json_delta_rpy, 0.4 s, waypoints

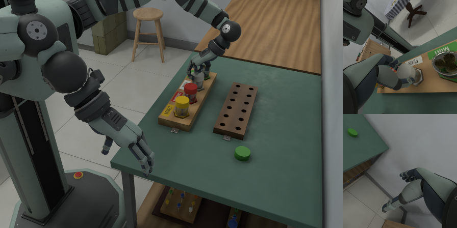R 492 -266 231, 0 0 -100, 100 0 0, 81, tips 13 -10 103, 18 89 104, 3 90 105, -11 90 102. L 468 335 84, 0 0 -100, 87 49 0, 38, tips 22 -13 104, 19 -66 105, 3 -61 105, -8 -36 47. Base. Camera 713 -635 667, -27 75 -61, 93 36 3

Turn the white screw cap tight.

{"right": {"position": {"x": 0.0, "y": 0.6, "z": 0.2}}, "left": {"position": {"x": -1.5, "y": 3.6, "z": -1.8}, "rotation": {"roll": 0.0, "pitch": 0.2, "yaw": 7.7}, "grip": 0.49, "thumb": {"thumb_x": 0.0, "thumb_y": 1.0, "thumb_z": 0.0}, "index": {"index_x": 0.4, "index_y": -0.6, "index_z": 0.0}, "middle": {"middle_x": 1.0, "middle_y": 0.0, "middle_z": 0.0}, "ring": {"ring_x": 0.0, "ring_y": -0.1, "ring_z": 0.0}}, "base": {"forward": 0.0, "left": 0.3, "turn_left": 0.0}}
